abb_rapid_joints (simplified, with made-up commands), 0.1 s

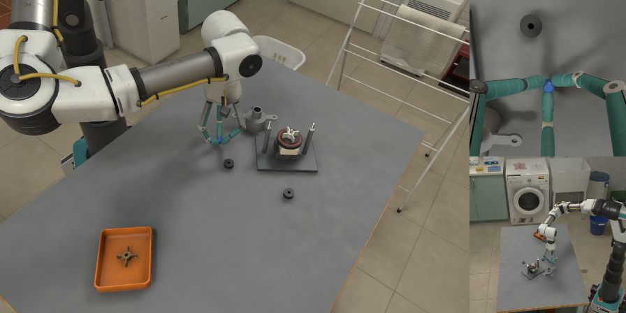R joints -38 61 34 115 -114 93 53, 287 -471 24, 0 0 -100, -70 71 0, 10, tips 0 -10 199, 10 6 200, -11 7 199. Torso joints 427. Base. Camera 64 -1062 706, 27 59 -76, 94 -34 7
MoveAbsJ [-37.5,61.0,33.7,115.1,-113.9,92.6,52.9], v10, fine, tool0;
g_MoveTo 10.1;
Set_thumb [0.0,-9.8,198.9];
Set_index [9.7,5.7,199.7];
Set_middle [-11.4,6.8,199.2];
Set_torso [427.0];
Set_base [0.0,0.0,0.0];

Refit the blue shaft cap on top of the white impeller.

MoveAbsJ [-36.9,63.8,37.9,115.5,-109.9,96.7,50.7], v200, fine, tool0;
g_MoveTo 0.0;
Set_thumb [0.0,-3.7,197.2];
Set_index [0.6,0.7,195.6];
Set_middle [-3.0,2.6,196.4];
Set_base [0.1,-0.1,0.0];
